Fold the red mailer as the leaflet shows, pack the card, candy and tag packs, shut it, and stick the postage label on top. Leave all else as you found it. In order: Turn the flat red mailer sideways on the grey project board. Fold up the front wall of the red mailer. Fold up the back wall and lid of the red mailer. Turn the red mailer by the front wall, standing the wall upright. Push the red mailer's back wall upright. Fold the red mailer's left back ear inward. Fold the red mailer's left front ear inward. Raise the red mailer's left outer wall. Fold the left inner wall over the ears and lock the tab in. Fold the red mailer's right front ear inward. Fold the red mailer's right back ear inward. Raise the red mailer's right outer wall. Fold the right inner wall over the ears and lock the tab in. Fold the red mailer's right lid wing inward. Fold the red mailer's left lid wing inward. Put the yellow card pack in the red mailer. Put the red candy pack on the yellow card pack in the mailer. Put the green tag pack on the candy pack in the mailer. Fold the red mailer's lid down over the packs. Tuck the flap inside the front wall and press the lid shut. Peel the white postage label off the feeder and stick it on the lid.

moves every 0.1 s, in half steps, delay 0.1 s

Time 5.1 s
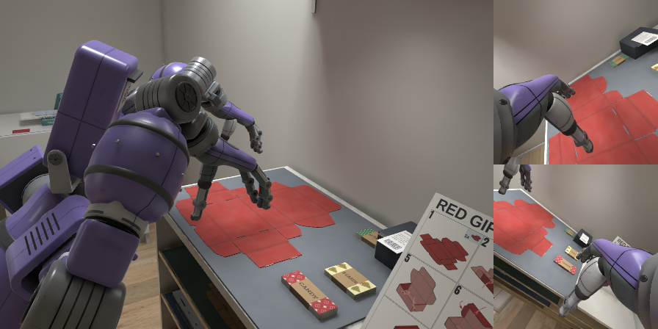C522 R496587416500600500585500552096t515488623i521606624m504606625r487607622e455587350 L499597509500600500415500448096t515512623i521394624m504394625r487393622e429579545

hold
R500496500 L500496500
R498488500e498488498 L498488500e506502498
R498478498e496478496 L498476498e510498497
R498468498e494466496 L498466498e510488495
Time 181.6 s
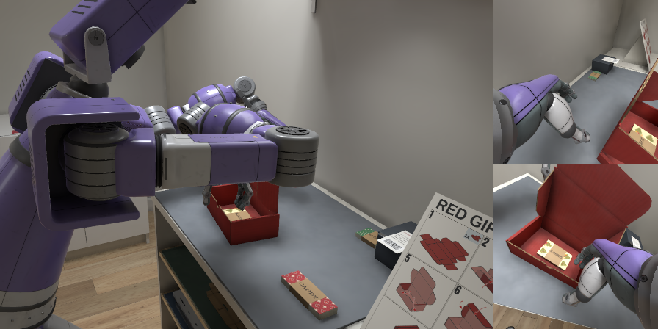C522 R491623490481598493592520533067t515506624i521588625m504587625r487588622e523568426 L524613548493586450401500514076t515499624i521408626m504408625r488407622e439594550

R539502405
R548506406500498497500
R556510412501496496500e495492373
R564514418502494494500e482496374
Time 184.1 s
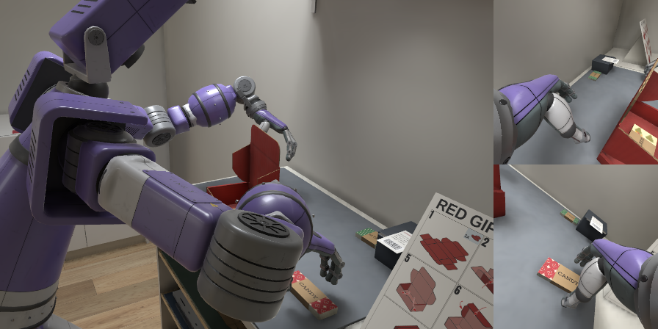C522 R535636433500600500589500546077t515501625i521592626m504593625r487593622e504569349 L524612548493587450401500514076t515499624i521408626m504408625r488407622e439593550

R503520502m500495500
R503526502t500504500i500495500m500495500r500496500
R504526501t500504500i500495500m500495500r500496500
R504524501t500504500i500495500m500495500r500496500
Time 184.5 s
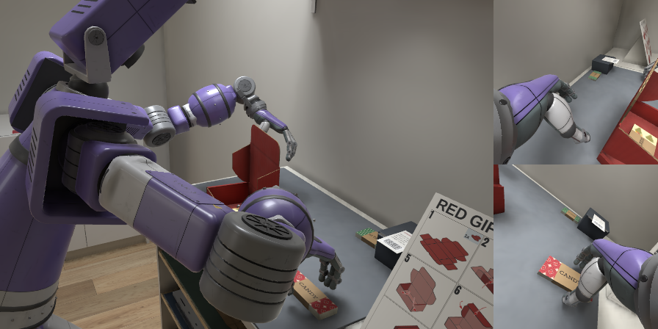C522 R536640434500600500589500546065t515506625i521586625m504586625r487588622e505571350 L524612548493587450401500514076t515499624i521408626m504408625r488407622e439593550

R503522502t500504500i500495500m500495500r500495500e509500509
R502514501t500504500i500495500m500495500r500495500
Rt500504500i500495500m500495500r500495500
Rt500504500i500495500m500495500r500495500
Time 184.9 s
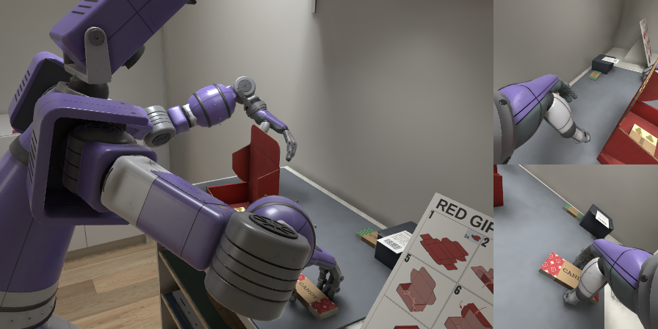C522 R537644434500600500589500546055t515510625i521580626m504581625r487582622e506571351 L524613548493587450401500514076t515499624i521408626m504408625r488407622e439594550

Rt500504500i500495500m500495500r500495500
Rt500504500i500495500m500495500r500495500
Rt500504500i500495500m500495500r500494500
Rt500504500i500494500m500495500r500494500
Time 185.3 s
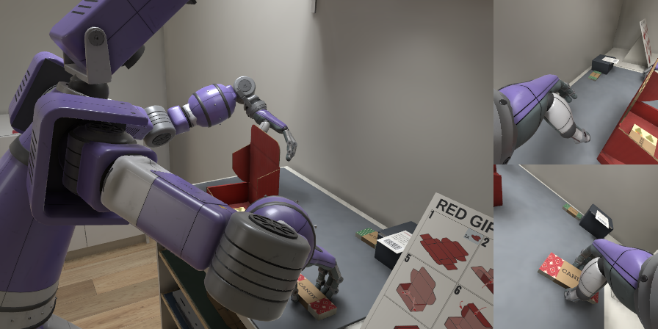C522 R537644434500600500589500546044t515515625i521574626m504575625r487576622e506571351 L524612548493587450401500514076t515499624i521408626m504408625r488407622e439594550

Rt500503500i500499500m501500500r500494500
Rt500508499i500498499m500500499
Rt500513498i500496499m500499499r500498499
R500502500t500513498i499494499m500498499r501497499
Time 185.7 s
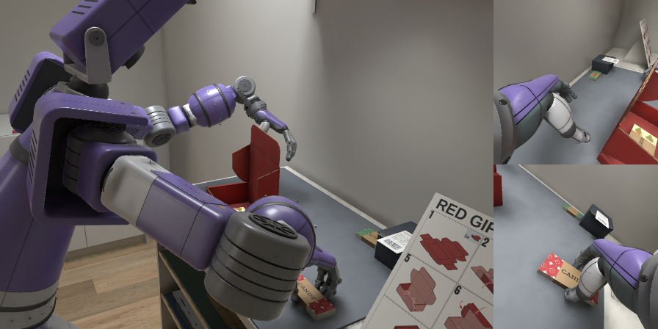C522 R537644434500600500589500546042t516515625i521572626m504573625r487571622e506571351 L524612548493587450401500514076t515499624i521408626m504408625r488407622e439594550

Rt499513498i499492499m500496500
Rr501498499
hold
Rm500497499
Rr500499500
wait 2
R499474502
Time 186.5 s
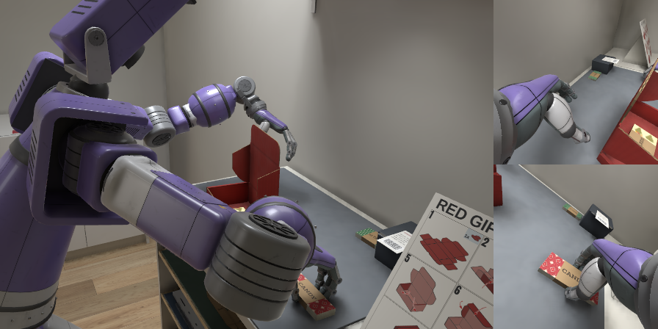C522 R537644434500600500589500546040t516517624i521572626m504572625r488572622e506571351 L524612548493587450401500514076t515499624i521408626m504408625r488407622e439594550

R494450505499500502500
R474446526498502503500
R451454548497504508500
R433464565496506509500
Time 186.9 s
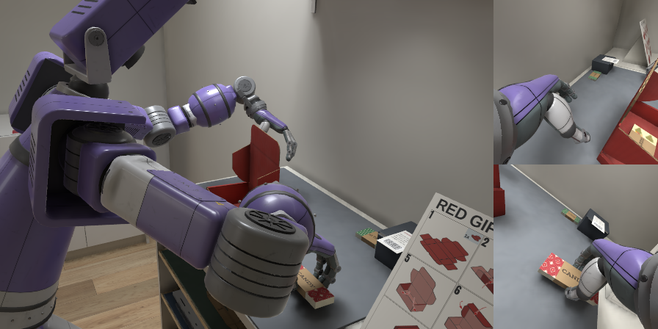C522 R534636436499600499589501545040t515517624i521572626m504572625r488572622e507569351 L524612548493587450401500514076t515499624i521408626m504408625r488407622e439594550

R427470571495508511500
R426474572495508511500e559498596
R426476572495508511500e554494610
R425474574495508511500e547496620
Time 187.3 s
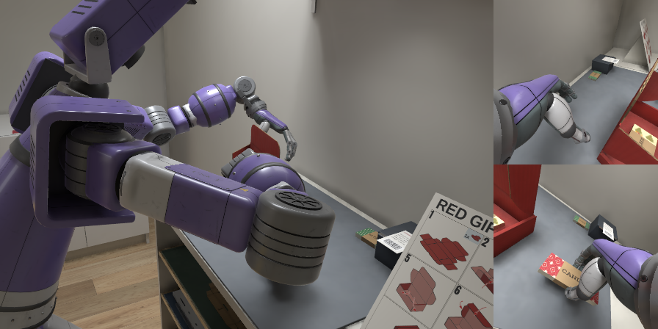C522 R519629450491600496591509541040t515517624i521572626m504572625r488572622e518570368 L524612548493587450401500514076t515499624i521408626m504408625r488407622e439594550

R426476575496506512500e534500623
R431480579496506512500e524498628
R438484583496506509500
R446490592
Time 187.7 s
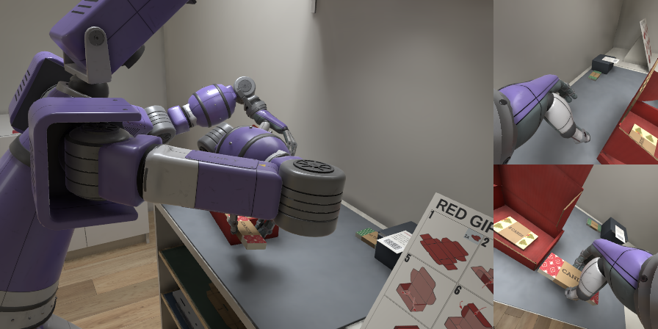C522 R504625466483598494592518535040t515517624i521572626m504572625r488572622e526569394 L524613548493587450401500514076t515499624i521408626m504408625r488407622e439594550

R454496598
R460498600e483502613
R468500600e476496606
R486506596506500492500
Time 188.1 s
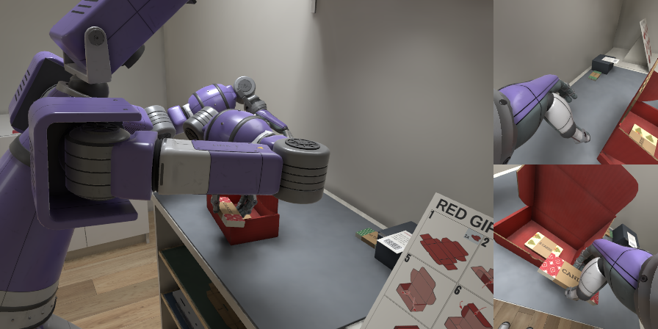C522 R493623486481598492592521533040t515517624i521572626m504572625r488572622e524570421 L524612548493587450401500514076t515499624i521408626m504408625r488407622e439593550

R508514592507500483500
R532524579510500475500
R543536563511498474500
R541554539508498481500
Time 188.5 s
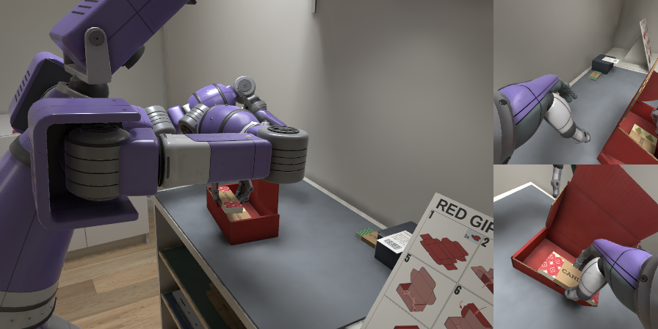C522 R494626506491600496594510534040t515517624i521572626m504572625r488572622e518571437 L524612548493587450401500514076t515499624i521408626m504408625r488407622e439594550

R529566518504500491500e493528503
R516556504e496522499
R507536500
R501518498
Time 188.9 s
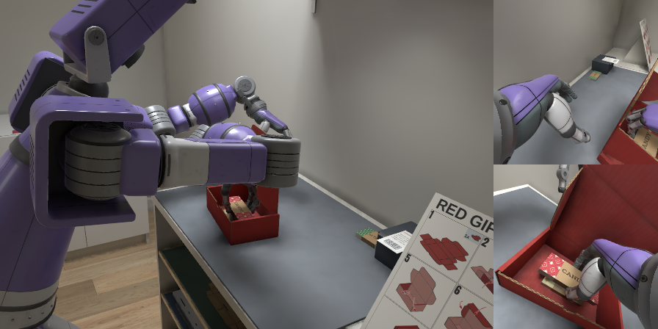C522 R501638512500600499594501534040t515517624i521572626m504572625r488572622e516575440 L524612548493587450401500514076t515499624i521408626m504408625r488407622e439593550

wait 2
Rt500509499i501495499
Rt500503500i500498500m500499500r500499500
Rt500499500i500501500m500501500r500501500
Rt500499500m500502500r500502500
Rt500499500i500502500m500502500r500503500
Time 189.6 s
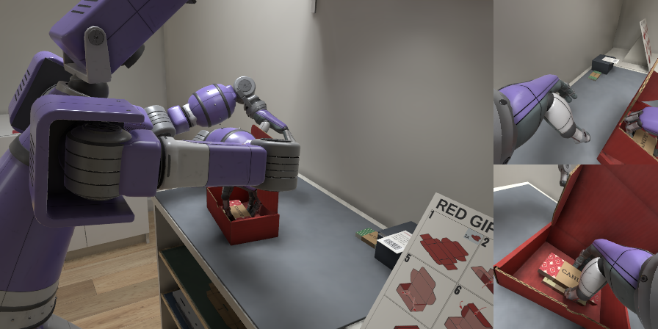C522 R501640511500600500594500534044t515515625i521573626m504574625r488574622e516577440 L524612548493587450401500514076t515499624i521408626m504408625r488407622e439593550

Rt500498500i500503500m500503500r500503500
Rt500496500i500506500m500505500r500506500
Rt500498500
Rt500501500
hold
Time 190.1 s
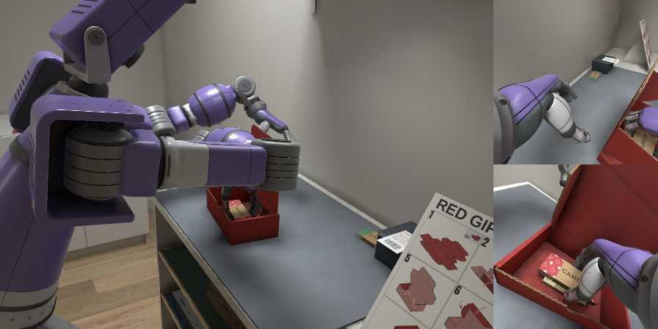C522 R501640511500600500594500534052t515512625i521579626m504578625r487579622e516577439 L524612548493587450401500514076t515499624i521408626m504408625r488407622e439593550

hold
hold
R494462498
R486428495
R477420484498500506500e509458494
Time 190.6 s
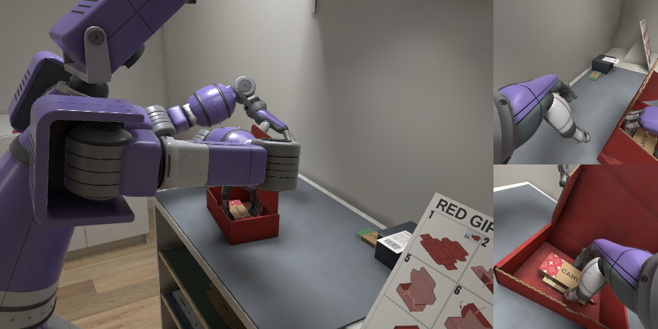C522 R500637511500600500594500534051t516514625i521580626m504579625r487580622e516576439 L524613548493587450401500514076t515499624i521408626m504408625r488407622e439593550

R471440469495500514500e512466487
R465462450491500523500
R464484430488500531500
R483494411491500523500
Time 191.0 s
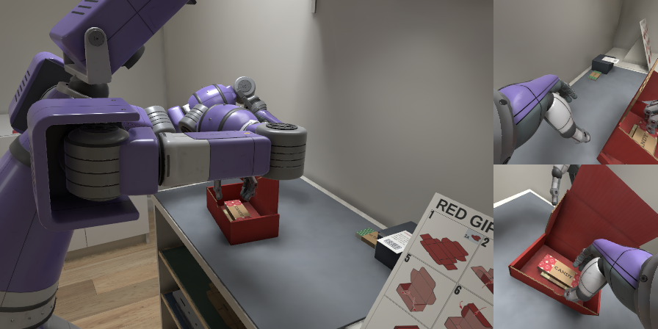C522 R494624505491600497593510534051t516514625i521580626m504579625r487580622e519569436 L524613548493587450401500514076t515499624i521408626m504408625r488407622e439594550

R508500400
R526500395e526492398
R538500399
R556502415498498499500
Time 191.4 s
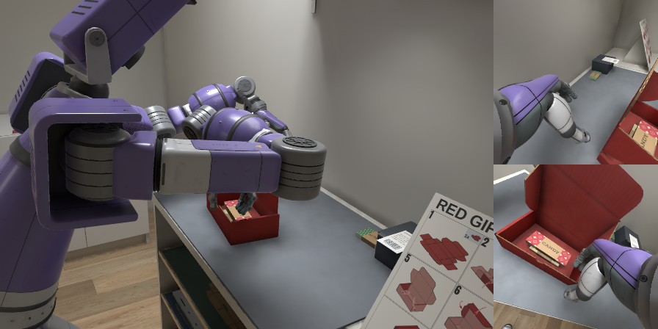C522 R494623484481598493592520534051t516514625i521580626m504579625r487580622e525570418 L524612548493587450401500514076t515499624i521408626m504408625r488407622e439594550

R577506434500496497500
R591508472501496496500
R602510502502494494500e496494450
R604510520502494494500e498494476
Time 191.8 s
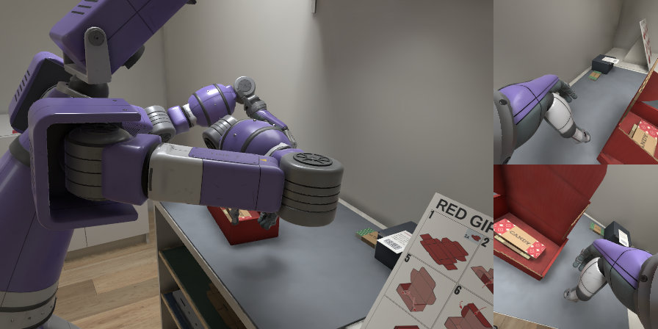C522 R512624471483598494591518536051t516514625i521580626m504579625r487580622e526569395 L524612548493587450401500514076t515499624i521408626m504408625r488407622e439594550

R607510523503494492500e499494484
R608510524503494492500
R605510526505494494500
R605510526506494492500
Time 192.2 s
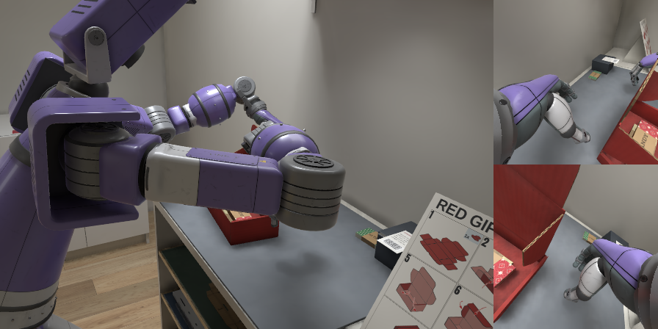C522 R532626475488599494590514540051t516514625i521580626m504579625r487580622e526568393 L524613548493587450401500514076t515499624i521408626m504408625r488407622e439594550

R606510524504494491500
R603510525503494492500e502502524
R605512526503494492500e502502531
R605510526506494492500e502506536
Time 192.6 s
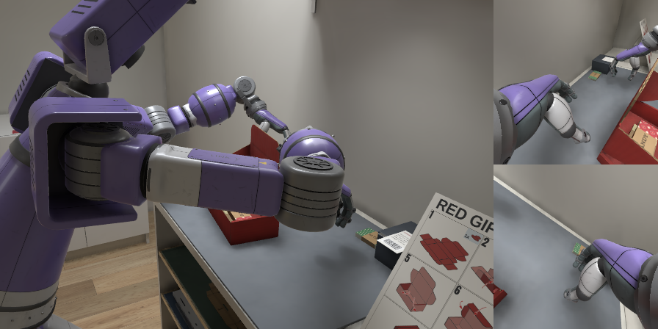C522 R554628480492600496589509545051t516514625i521580626m504579625r487580622e526570396 L524612548493587450401500514076t515499624i521408626m504408625r488407622e439594550

R605510526506494492500e500510544
R605512526503494492500e497512555
R597512526503494492500e496512561
R560508516
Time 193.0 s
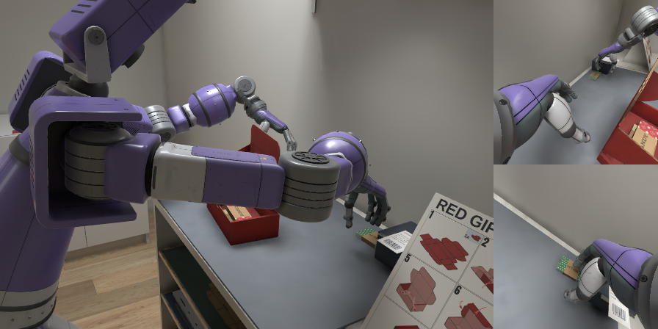C522 R580631486498600498587503550051t516514625i521580626m504579625r487580622e526572409 L524613548493587450401500514076t515499624i521408626m504408625r488407622e439594550

R520500507502498497500
hold
R499500502
Rt499498500i500502500m500503500r500502500
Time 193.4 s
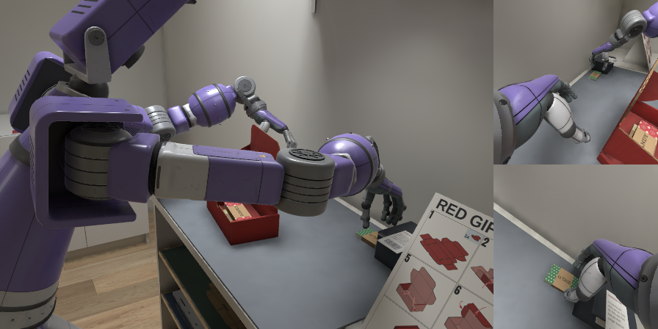C522 R585631487500600499586501551051t516514625i521580626m504579625r487580622e526572411 L524612548493587450401500514076t515499624i521408626m504408625r488407622e439593550

R500506503t499492500i500508500m500508500r500508500
R500510503t500487500i500513500m500513500r500513500
R500510503500502500500t500487500i500513500m500513500r500513500
R503510502
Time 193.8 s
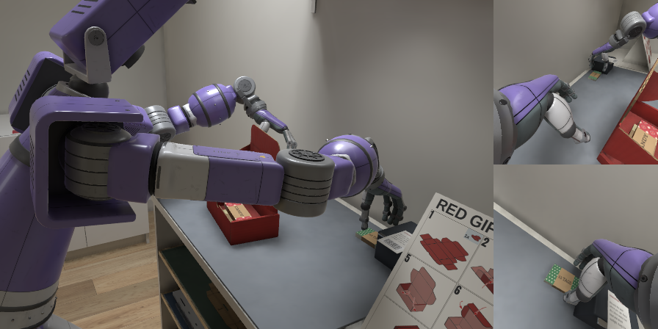C522 R585632488500600500586500551066t515506625i521588626m504587625r487588622e525573411 L524612548493587450401500514076t515499624i521408626m504408625r488407622e439593550

R503512502
R502512501
R502510501500502500500
R502508501
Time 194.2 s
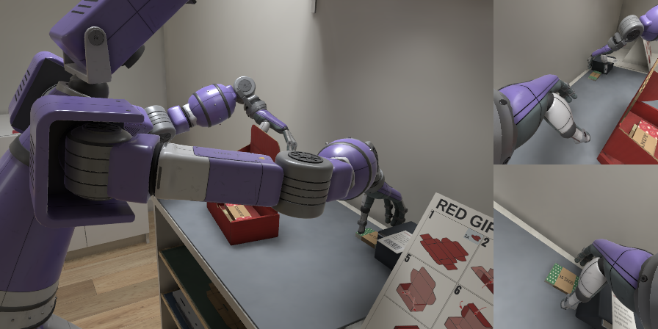C522 R585635488500600500587500550082t515498625i521595626m504595625r487596622e525574412 L524612548493587450401500514076t515499624i521408626m504408625r488407622e439593550

R500506503
hold
hold
hold
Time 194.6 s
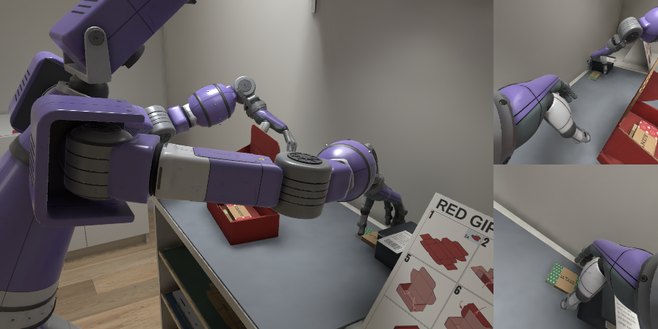C522 R586636488500600500587500549082t515498625i521595626m504595625r487596622e525575413 L524612548493587450401500514076t515499624i521408626m504408625r488407622e439593550

R503510500t500504500i500497500m500495500r500496500
R503520500
R503526502m500495500r500496500
R503524502t500503500i500498500m500495500r500496500
R503526502t500503500i500498500m500495500r500496500
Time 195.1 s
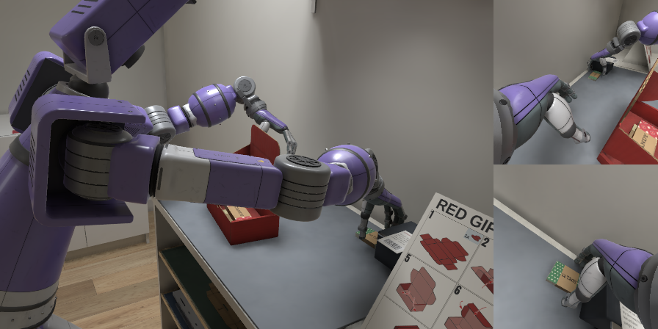C522 R586640488500600500587501549074t515502625i521592626m504590625r487591622e524577415 L524612548493587450401500514076t515499624i521408626m504408625r488407622e439593550

R503524502t500503500i500498500m500495500r500496500
R502516501t500503500i500498500m500495500r500496500
Rt500503500i500498500m500495500r500496500
R500500500t500503500i500498500m500495500r500496500
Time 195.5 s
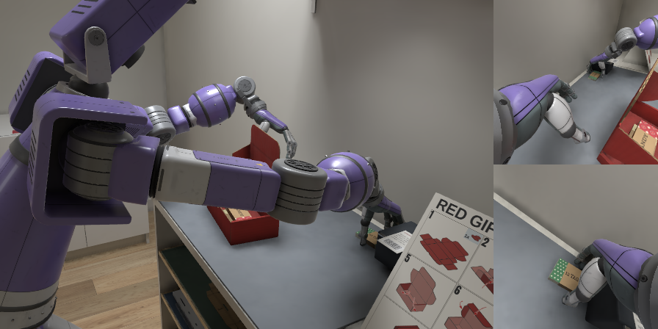C522 R587644489500600500587501549067t515505625i521590626m504584625r488587622e524579416 L524612548493587450401500514076t515499624i521408626m504408625r488407622e439593550

Rt500503500i500498500m500495500r500495500
Rt500503500i500498500m500495500r500495500
Rt500503500i500498500m500495500r500495500
Rt500503500i500497500m500495500r500495500
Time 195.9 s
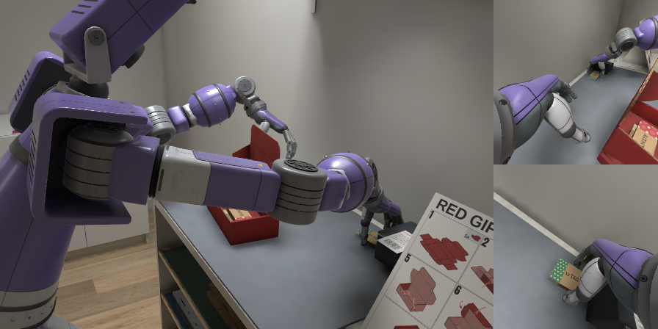C522 R587644489500600500587500549059t515509625i521588626m504578625r488581622e524579416 L524612548493587450401500514076t515499624i521408626m504408625r488407622e439593550

Rt500504500m500495500r500495500
Rt500504500i500497500m500495500r500494500
Rt500499500i500497500m500500499r500494500
Rr500494500
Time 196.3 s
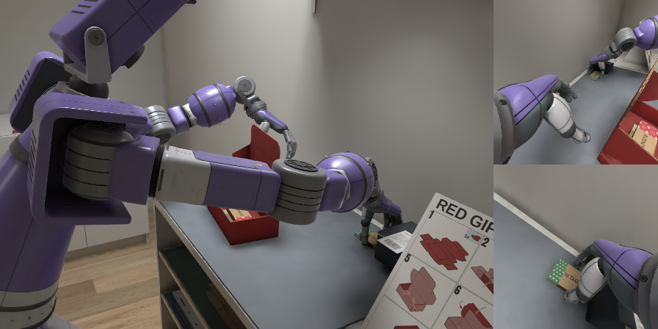C522 R587644489500600500587500549053t515511625i521585626m504573626r488574622e524579416 L524612548493587450401500514076t515499624i521408626m504408625r488407622e439593550

Ri500497500r500494500
Ri500496500r500500499
Ri500496500m500501501
Ri500495500
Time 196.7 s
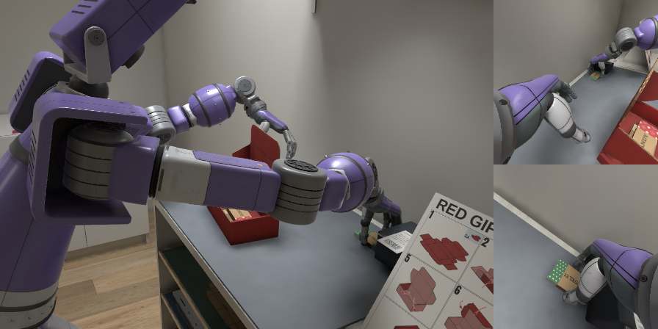C522 R587644489500600500587500549053t516509625i521580626m504574625r487570622e524579416 L524612548493587450401500514076t515499624i521408626m504408625r488407622e439593550

Ri500494500
Ri500494500
Ri500493500
Ri500493500
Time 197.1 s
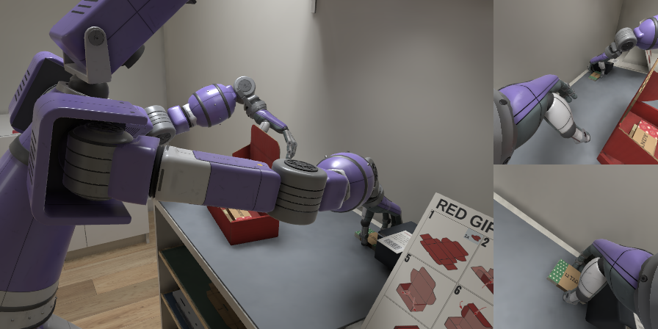C522 R587644489500600500587500549050t515509625i521574626m504575626r487571621e524579416 L524612548493587450401500514076t515499624i521408626m504408625r488407622e439593550

Rt500505499i500497499m500498499
Rt500511499i500497498m500497499
Rt501515499i500495498m500496499r500499500
Ri500492498
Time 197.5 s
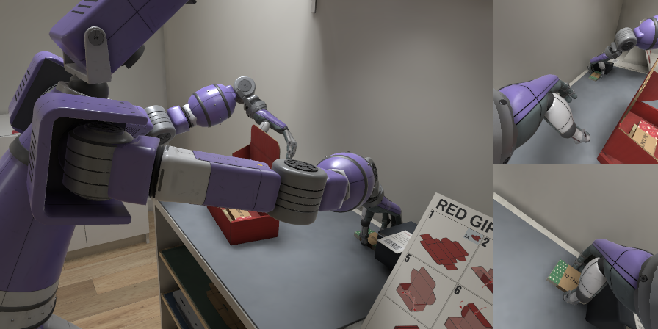C522 R587644489500600500587500549047t515510624i521572626m504573625r487571621e524579416 L524612548493587450401500514076t515499624i521408626m504408625r488407622e439593550

Rt501513499i500490498m500496499
hold
hold
R500474500r500498500
R491450499
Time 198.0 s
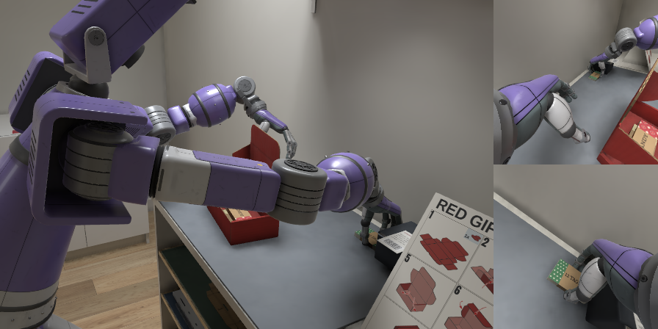C522 R587644489500600499587501549045t515512624i521572625m504572625r487571621e524579416 L524613548493587450401500514076t515499624i521408626m504408625r488407622e439593550

R464448492e512466457
R433464484499502502500
R412474479498502503500
R403484477498502503500
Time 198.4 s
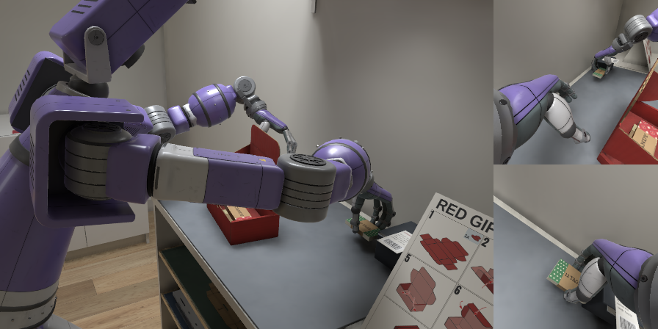C522 R577634487500600499587501549045t515512624i521572625m504572625r487571622e526574408 L524612548493587450401500514076t515499624i521408626m504408625r488407622e439593550

R397486475498504506500e500488448
R394488476497504508500e499488457
R399488476497504508500e499490470
R396488477496506509500e499492474
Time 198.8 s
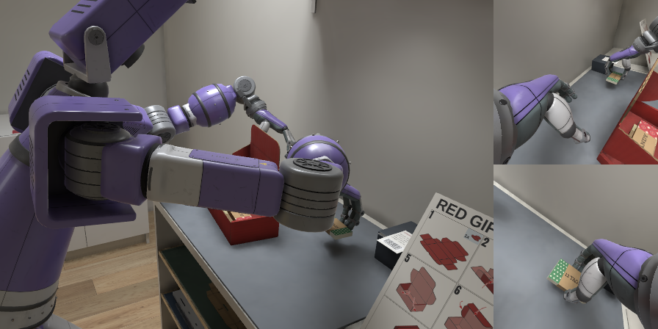C522 R556631482497600498588504547045t515512624i521572625m504572625r487571622e526571397 L524612548493587450401500514076t515499624i521408626m504408625r488407622e439593550

R397486475496508509500e499492484
R399486476496508509500e499496492
R399488476495506511500e500496497
R398488478495506511500e502494501
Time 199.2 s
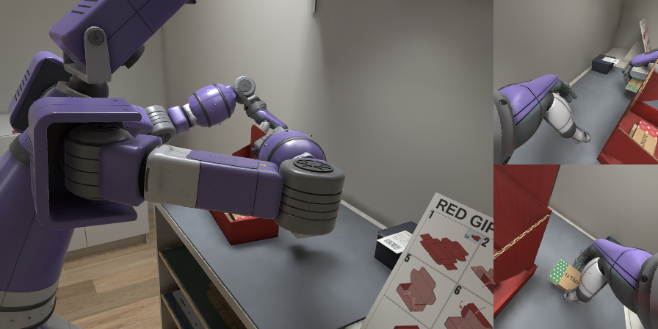C522 R534628476491600496590509542045t515512624i521572625m504572625r487571622e525570393 L524612548493587450401500514076t515499624i521408626m504408625r488407622e439593550

R398488478496506509500
R395488479496506509500
R399486486496508509500
R401488498495508511500e504500552
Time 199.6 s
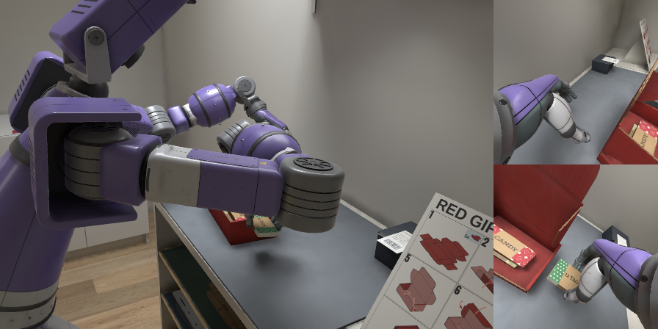C522 R512625472485599495592516537045t515512624i521572625m504572625r487570622e526570394 L524612548493587450401500514076t515499624i521408626m504408625r488407622e439593550

R415492533e501500587
R431496569e495502613
R447498590e486504618
R460500597e478506610
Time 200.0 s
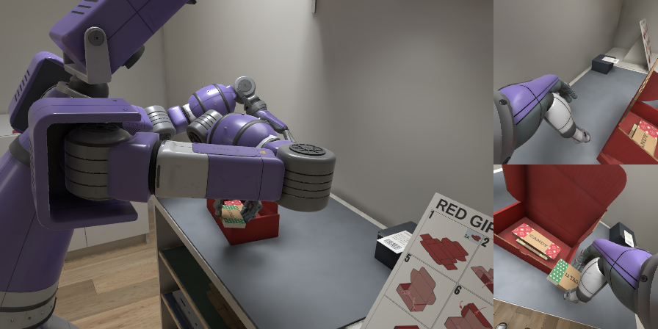C522 R495623481481598493592520534045t515512624i521572625m504572625r487570622e526570411 L524612548493587450401500514076t515499624i521408626m504408625r488407622e439594550

R474504597500500497500e473506599
R490508596503500492500e471502588
R519516587508500481500e475498566
R541524574513500472500e480502545
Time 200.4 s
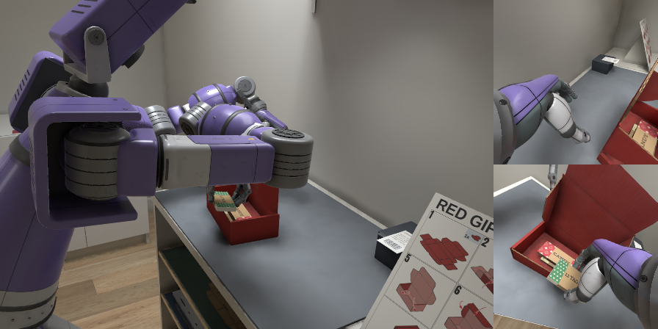C522 R492624501485599494593516534045t516512624i521572625m504572625r487570622e520571432 L524613548493587450401500514076t515499624i521408626m504408625r488407622e439593550

R544540552509500477500e486512527
R537554531506500485500i499491499r500497499e492522511
R522548514
R510534503
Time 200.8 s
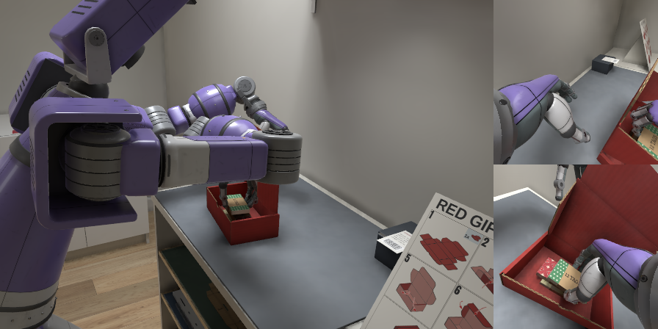C522 R500633511499600499594501534045t516512624i521572626m504572625r487570621e517573440 L524613548493587450401500514076t515499624i521408626m504408625r488407622e439594550

R503516500
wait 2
Rt500510500i500494499m501498500r500499500
Rt500503500i500498500m500499500
Rt500499500i500501500m500501500r500501500
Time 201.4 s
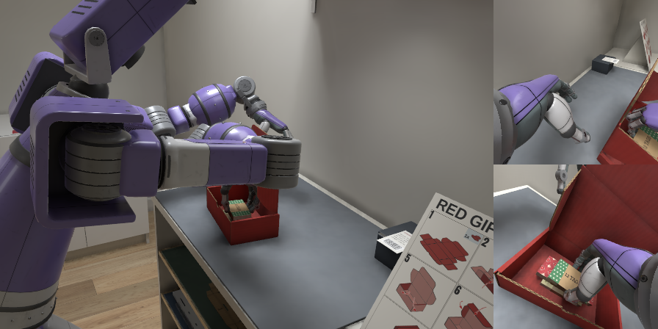C522 R501636511500600500594500534046t516511625i520572626m504572625r487570621e517575440 L524612548493587450401500514076t515499624i521408626m504408625r488407622e439594550

R500502500t500499500i500501500r500501500
Rt500499500i500502500m500502500r500502500
Rt500498500i500502500m500503500r500503500
Rt500496500i500504500m500504500r500504500
Rt500497500m500504500r500504500
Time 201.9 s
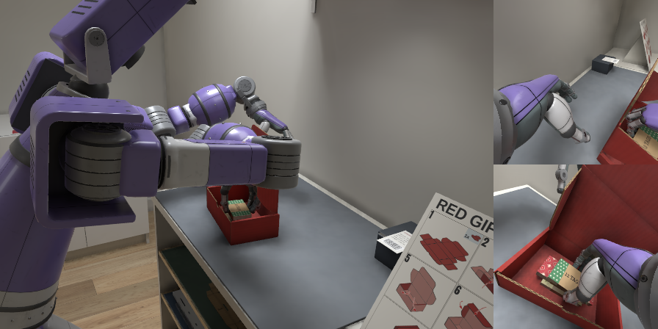C522 R501636511500600499594500534053t516508625i521575626m504575625r487574621e517575439 L524612548493587450401500514076t515499624i521408626m504408625r488407622e439594550

Rt500501499i500507499m500505500r500507500
Rt499504499i500505499m500504500r500506500
Rt499505500i500503500
Rr500502500
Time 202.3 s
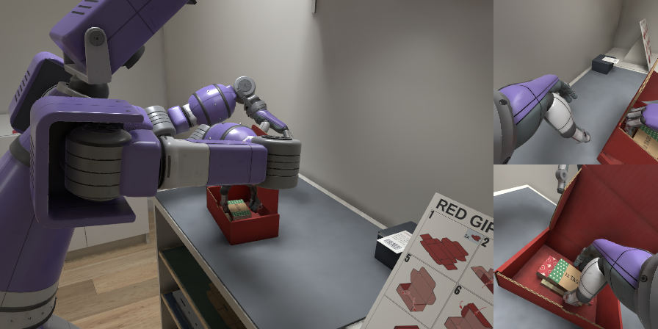C522 R501636511500600499594500534056t515510624i521582625m504580625r487580621e517575439 L524612548493587450401500514076t515499624i521408626m504408625r488407622e439594550

hold
Rt500501500
Rt500501500
R500496500
R496474499
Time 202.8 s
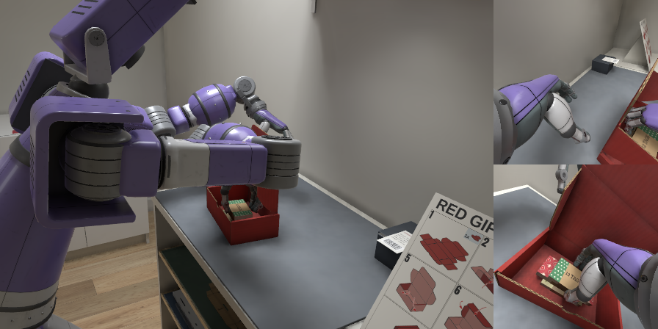C522 R501636511500600499594500534054t515512624i521582626m504580625r487581621e517575439 L524612548493587450401500514076t515499624i521408626m504408625r488407622e439594550

R492450497
R491438496
R491440496e503462502
R494462498
